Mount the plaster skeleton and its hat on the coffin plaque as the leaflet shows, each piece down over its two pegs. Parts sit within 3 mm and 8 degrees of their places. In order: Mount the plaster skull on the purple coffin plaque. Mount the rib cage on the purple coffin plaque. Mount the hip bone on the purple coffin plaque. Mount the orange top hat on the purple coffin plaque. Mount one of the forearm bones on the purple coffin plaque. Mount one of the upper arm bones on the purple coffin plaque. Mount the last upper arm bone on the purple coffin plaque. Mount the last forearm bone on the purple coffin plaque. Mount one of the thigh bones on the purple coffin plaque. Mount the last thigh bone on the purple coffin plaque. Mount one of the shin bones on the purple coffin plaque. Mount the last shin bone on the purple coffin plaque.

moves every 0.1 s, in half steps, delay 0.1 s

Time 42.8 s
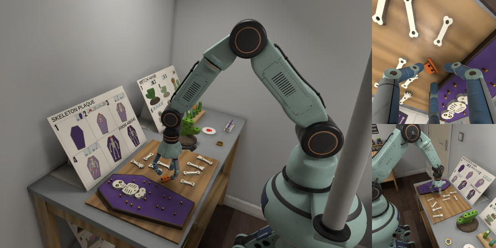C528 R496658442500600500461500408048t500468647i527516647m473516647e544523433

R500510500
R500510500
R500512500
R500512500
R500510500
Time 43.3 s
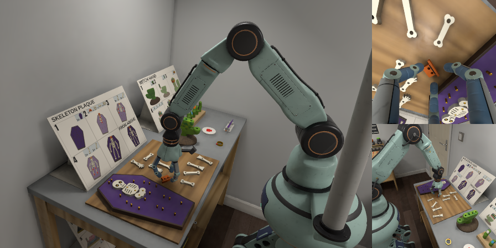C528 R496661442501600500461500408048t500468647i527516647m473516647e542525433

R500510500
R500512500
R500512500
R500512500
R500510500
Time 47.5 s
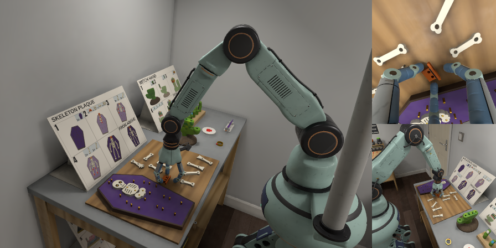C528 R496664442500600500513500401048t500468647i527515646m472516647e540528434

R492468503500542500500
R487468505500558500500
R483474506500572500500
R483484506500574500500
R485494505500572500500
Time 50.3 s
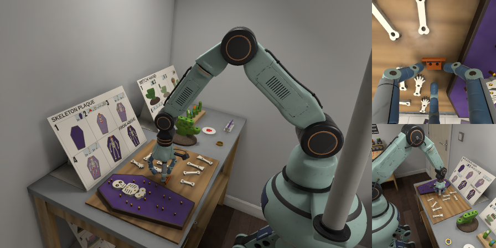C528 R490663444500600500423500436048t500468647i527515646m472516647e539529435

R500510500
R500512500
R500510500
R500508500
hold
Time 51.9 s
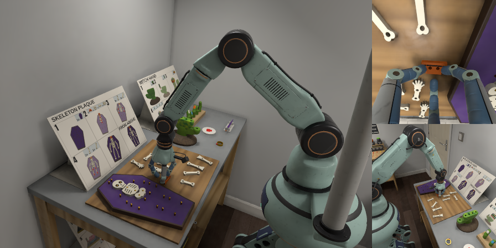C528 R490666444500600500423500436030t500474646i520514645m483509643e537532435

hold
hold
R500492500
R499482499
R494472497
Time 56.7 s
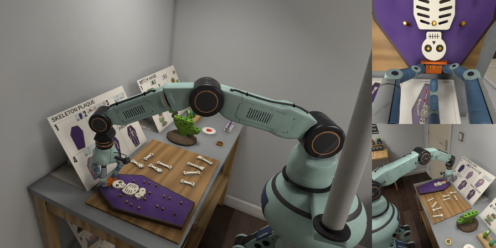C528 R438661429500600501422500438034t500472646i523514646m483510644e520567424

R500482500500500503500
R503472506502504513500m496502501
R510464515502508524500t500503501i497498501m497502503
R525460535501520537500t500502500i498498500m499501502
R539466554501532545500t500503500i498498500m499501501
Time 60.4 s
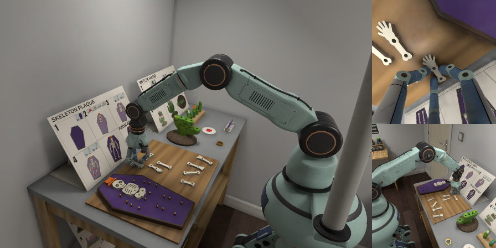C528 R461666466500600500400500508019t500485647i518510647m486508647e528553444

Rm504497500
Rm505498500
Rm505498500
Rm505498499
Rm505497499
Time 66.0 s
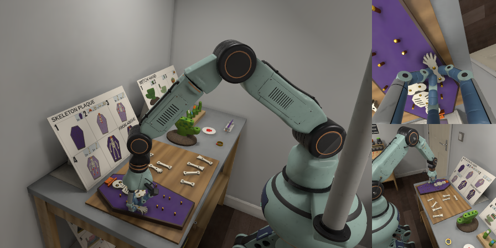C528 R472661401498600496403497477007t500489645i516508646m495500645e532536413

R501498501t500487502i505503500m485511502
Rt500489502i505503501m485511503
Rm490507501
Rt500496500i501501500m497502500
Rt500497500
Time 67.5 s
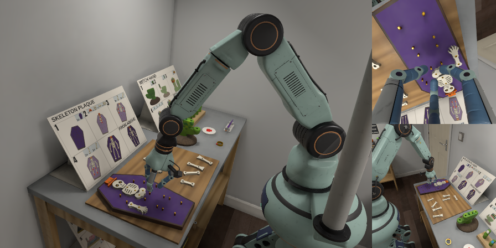C528 R487648415482598498404482479028t500477647i519511646m481511647e547518419

R598520591506500494500
R594536587504500484500
R585542579504502479500
R562540559501502479500
R539536540498500482500
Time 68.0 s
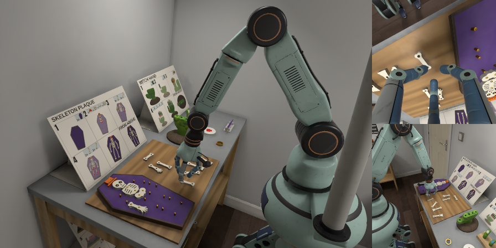C528 R513656438491600501403492479029t500477647i520511647m480511647e554514430

R522528521500500486500
R507516507
R500508500500500497500
hold
hold
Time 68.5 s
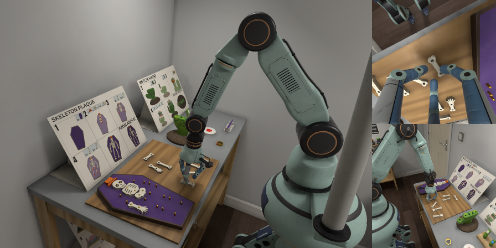C528 R517661442500600500402500479029t500477647i520511647m480511647e550518434

hold
R500502500
R500504500
R500506500500498500500
R499508499
R500508497
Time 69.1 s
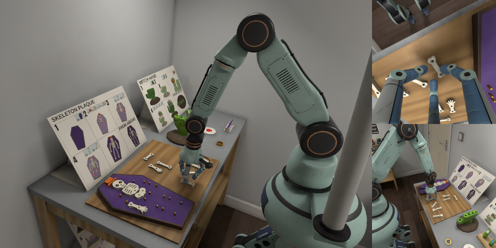C528 R517662442500600500402500478029t500477647i520511647m480511647e549519435

R500508497
R500508500500498500500
R500510500
R500512500
R500510500
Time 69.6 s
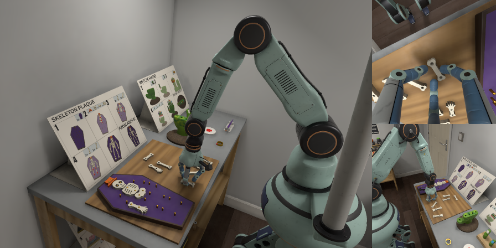C528 R517665441500600500403500477029t500477647i520511647m480511647e547521435

R500508500
R500508500
hold
hold
Rt500505500i496498500m504498500
hold
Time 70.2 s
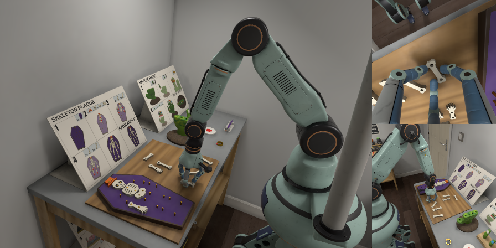C528 R517666441500600500403500477029t500477647i520511646m480511647e546522435

Rt500505500i495498500m505498500
Rt500505500i495498500m505498500
Rt500505500i495498500m506497500
Rt500505500i500500499
Rt500505500i500500499m507497499
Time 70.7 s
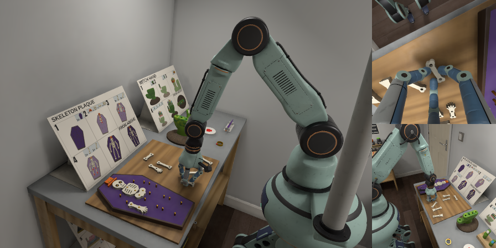C528 R517666442499600500403499477019t500485647i515509648m482509648e546522435

Rt500506499m508496498
Rt500506500
Rt500501500m507496499
Rm505497500
Rm505498500
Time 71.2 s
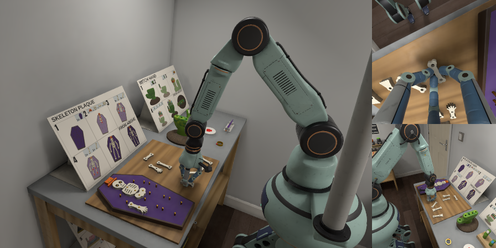C528 R517666441500600500403500477011t500491647i516511647m490505647e546522435

Ri500499500m506498500
Rm506497499
Rt500505498i495497498m505498497
Rt500508496i490494495m510495493
Rt500511494i486492492m513493491
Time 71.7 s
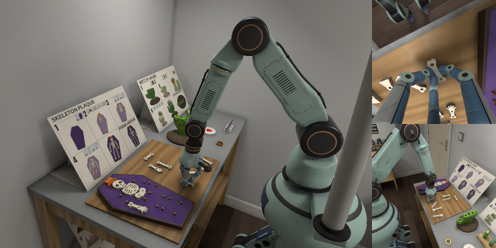C528 R517666441500600500403500477008t500491647i517510647m493503647e546522435

Rt500509495i487491493m511495493
hold
hold
R500492500
R500482500
R494470500m510496494
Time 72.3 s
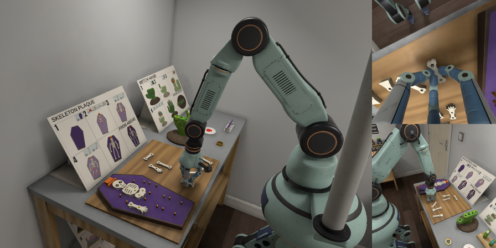C528 R517666441500600500403500477006t500492646i516509646m494503646e546522435

R483462498500498500500
R456460491500492500500
R428460486500484500500
R403468482499480499500
R385476479499478499500
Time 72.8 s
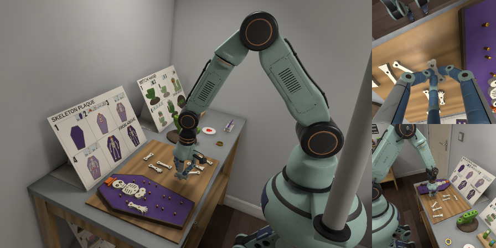C528 R508656440500600500404500471006t500492646i516509646m494503646e550517432

R379492479500476500500
R379504479501476501500
R398512480500480500500t500509495m509497495
R418514485499484501500
R447512491500488503500
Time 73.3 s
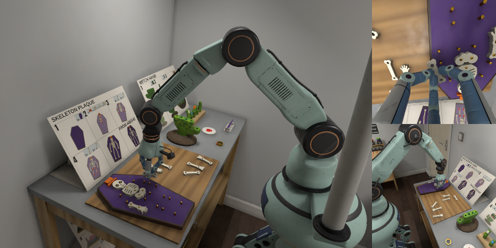C528 R476654434501600500412501452006t500492646i516509646m494503646e537530428

R476510496
R493508499
R497504500
R500502500
hold
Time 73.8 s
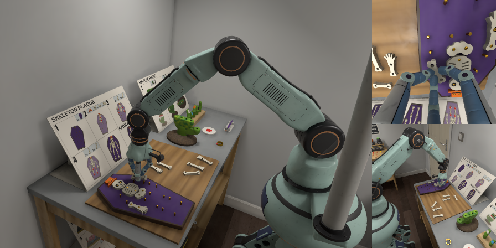C528 R469656432500600500415500447006t500493646i516510646m494503646e533536427

hold
hold
Rt500510495i488491494m509497496
hold
hold
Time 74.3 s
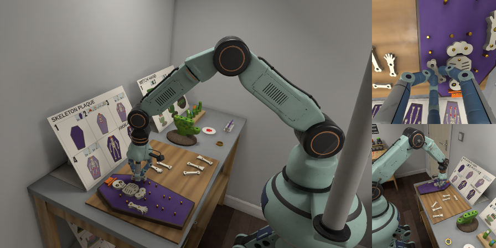C528 R469656432500600500415500447006t500493646i516510646m494503646e533536427

R500502500
R500508500499500501500m511494492
R500510500
R500510500499502501500
R500508500t500508496i487492493m511494493
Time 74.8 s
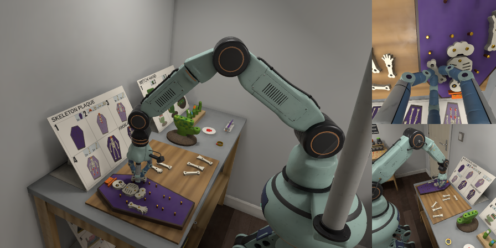C528 R469658432499600500415499447006t500493646i516510647m494503646e533536428

R500506500
R500506500
R500508500
R500508500
R500508500
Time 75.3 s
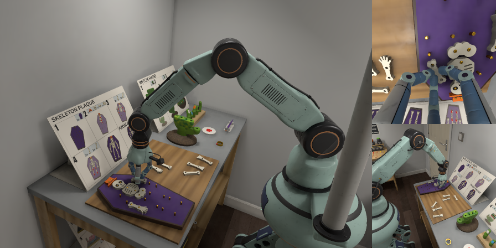C528 R469660432499600499415499448006t500493646i516510646m494503646e532537428

R500508500
hold
R500502500
hold
hold
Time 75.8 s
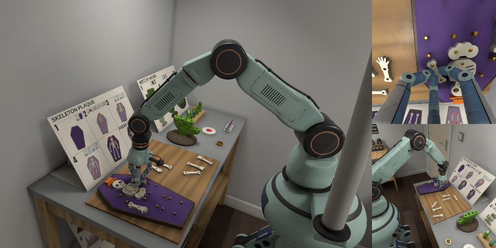C528 R469661432499600499415499448006t500493646i516510646m494503646e531538428

Rt500505498i493495497m506497497
R500500500t500501500i499500500m501500500
Rt500498500i502501500m498501500
R501500499t500500499i500500499m500500499
R504498498t500498499i502501499m499501499
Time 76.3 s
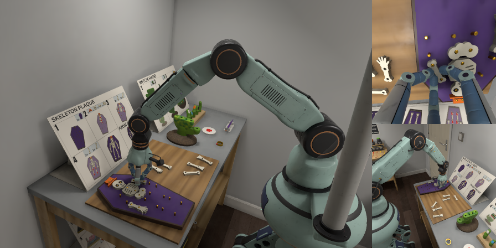C528 R469661432499600499415499448009t500491646i517511647m492504646e532538428

Rt500496500i503502500m497502500
R503498500t500486500i509505500m489507500
Ri506503501m489507501
Rt500492501m492505501
Ri504502501
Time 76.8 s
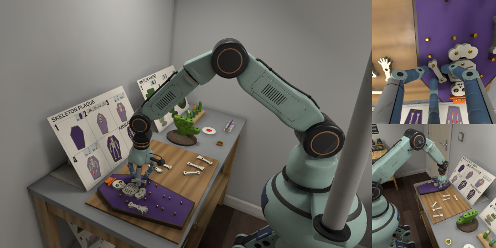C528 R470661432499600499415499448028t500479646i522513646m483510646e532537428

hold
R499494499i504502501
R500484500i505502501
R502472507502504510500i504502501
R503464520502514521500t500499499i500500501m499501500
R504462548501532534500t500499500i495498500
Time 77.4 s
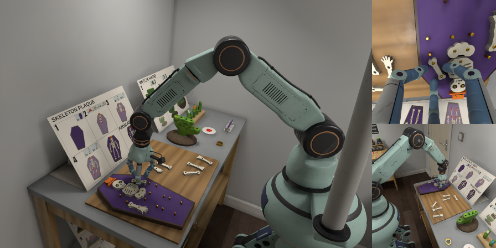C528 R469657433496600500414496449033t500478647i526514647m481511647e534534428

R505466579501554542500i494497500
R505482607497572535500
R504500629489584523500
R502522632483584498500
R497536622477578475500
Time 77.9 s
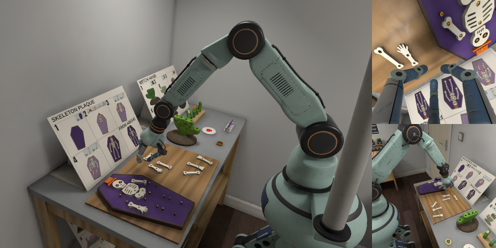C528 R470651457469595508405469501031t500477647i521512647m480511647e543525437

R496540591478560462500
R497536558482538464500
R499526530490520476500
R500516511495508487500
hold
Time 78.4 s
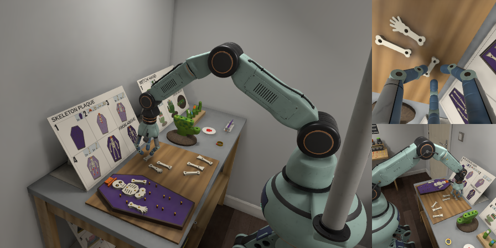C528 R470660478498600500414499550031t500477647i521512647m480512647e534545450

hold
hold
R500504500
R500506500
R503508500
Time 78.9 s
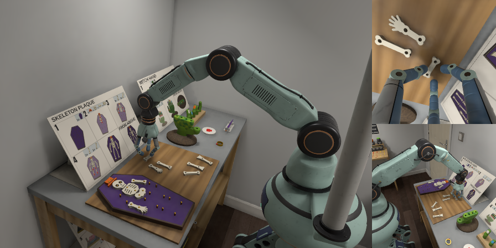C528 R470661479501600500414501551031t500477647i521512647m480512647e534547451

R503508500
R501510501501502501500
R501510501
R500508500
R500508500
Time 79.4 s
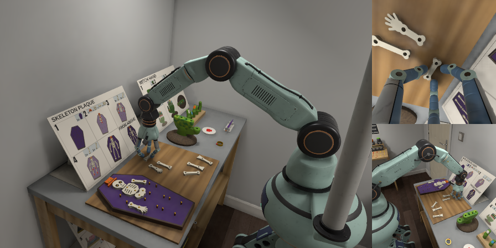C528 R471664479500600500414500552031t500477647i521512647m480512647e533548451

R500510500
R500512500
R500510500
R500506500
R500508500
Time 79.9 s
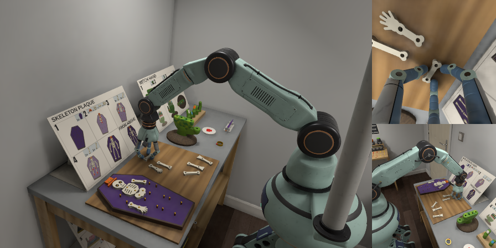C528 R471666479500600500414499552030t500477647i520511647m480512647e533549451

Rt500506500i495498500m504498500
hold
Ri495497500m504498500
R501508501t500507499i494497499m504497500
Rt500506499i494497499m504497500
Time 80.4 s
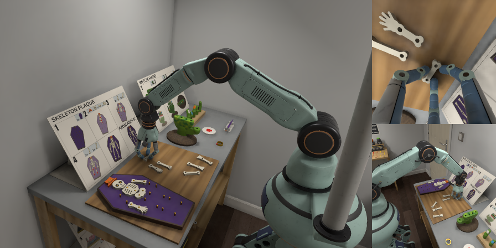C528 R470666479499600500414499552023t500481647i519510647m484510647e532549451

Rt500501499m504497500
Ri494497499m505497500
Ri494497499m505497499
Ri494497499m505496499
Ri494497500m505496500
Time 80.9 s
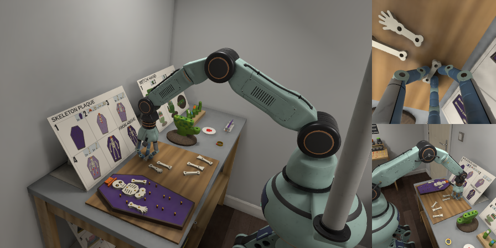C528 R470666479499600500414499552016t500482647i515508647m489508647e533549451

Ri495497500
Ri495497500m505496500
Rt500501500i494497499m506495499
Ri494496499
Rt500503499i497498498m504496497
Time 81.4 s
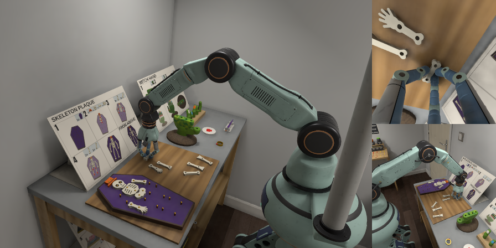C528 R470666480499600501414499552010t500481647i508505647m492506648e533549451

Rt500507497i495496496m508493494
Rt500511495i491493493m513491491
Rt500512495i489492493m513491492
Rt500510495
Rm511491493
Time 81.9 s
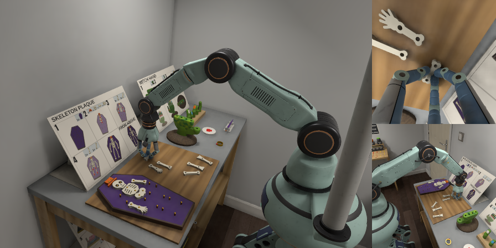C528 R471666479500600501414499552006t500482646i506504646m494505646e533549451

hold
hold
R501496496
R501484496
R498470493500496500500i491492494
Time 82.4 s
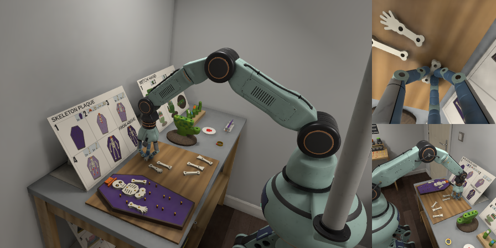C528 R471665479500600500414500552006t500482646i506504646m494504647e533549451

R497462483500492500500
R493458458500480500500
R488458431499464499500
R482464406499452499500
R480474387499442499500
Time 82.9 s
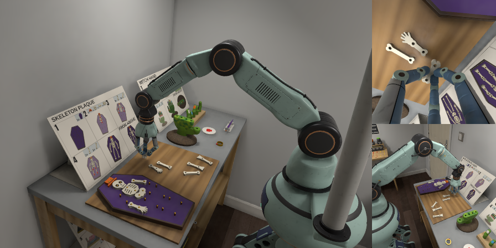C528 R469655467500600500406500533006t500482646i507504646m495504646e534541446

R479486380500438500500t500511495m509491493
R480496379500438500500
R479500380499438499500
R480502379499438499500
R479504380497438500500
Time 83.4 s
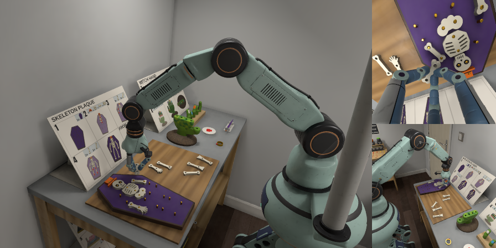C528 R463652434500600501403501475006t500482646i507504646m494504646e532537429

R479506383497440500500
R483510399497448500500
R488512420499460501500i492492494m509491494
R493512449500474500500
R495510476500488500500
